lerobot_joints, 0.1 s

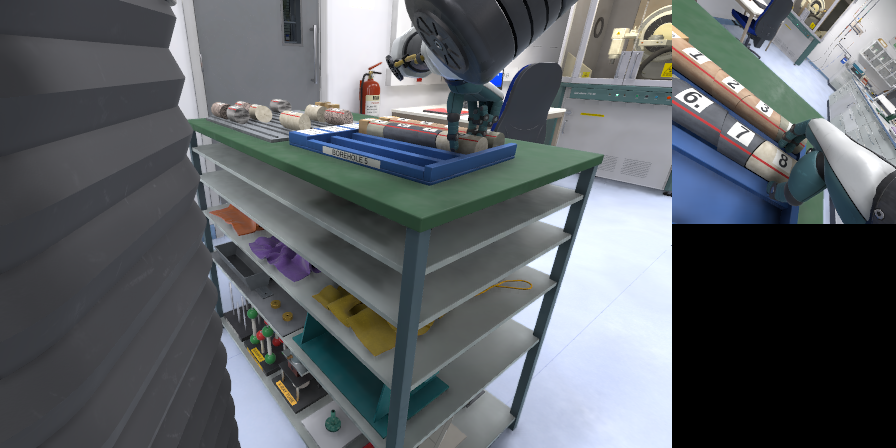R joints -5 45 94 8 -65 62, 413 -560 923, 4 -7 -100, 64 -76 9, 52, tips 15 12 125, 24 80 125, 7 79 126, -10 40 62, -22 40 56. Torso joints 453. Base. Camera -291 -302 1060, 91 -1 -41, -1 -100 1
{"j1.pos": -4.9, "j2.pos": 44.6, "j3.pos": 93.5, "j4.pos": 7.8, "j5.pos": -64.7, "j6.pos": 61.5, "grip.pos": 54, "thumb_x.pos": 15.0, "thumb_y.pos": 12.3, "thumb_z.pos": 124.5, "index_x.pos": 23.9, "index_y.pos": 79.6, "index_z.pos": 125.4, "middle_x.pos": 6.6, "middle_y.pos": 79.3, "middle_z.pos": 125.7, "ring_x.pos": -9.7, "ring_y.pos": 40.5, "ring_z.pos": 62.3, "little_x.pos": -21.6, "little_y.pos": 39.7, "little_z.pos": 55.6, "t1.pos": 453.4, "forward.pos": 0.0, "left.pos": 0.0, "turn_left.pos": 0.0}

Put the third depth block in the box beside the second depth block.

{"j1.pos": -5.6, "j2.pos": 46.4, "j3.pos": 95.4, "j4.pos": 9.2, "j5.pos": -66.0, "j6.pos": 62.4, "grip.pos": 53, "thumb_x.pos": 15.1, "thumb_y.pos": 13.5, "thumb_z.pos": 124.6, "index_x.pos": 23.8, "index_y.pos": 79.8, "index_z.pos": 125.4, "middle_x.pos": 6.5, "middle_y.pos": 79.3, "middle_z.pos": 125.8, "ring_x.pos": -9.8, "ring_y.pos": 40.5, "ring_z.pos": 65.1, "little_x.pos": -21.7, "little_y.pos": 39.9, "little_z.pos": 57.9, "t1.pos": 453.4, "forward.pos": -0.2, "left.pos": 0.1, "turn_left.pos": 0.0}
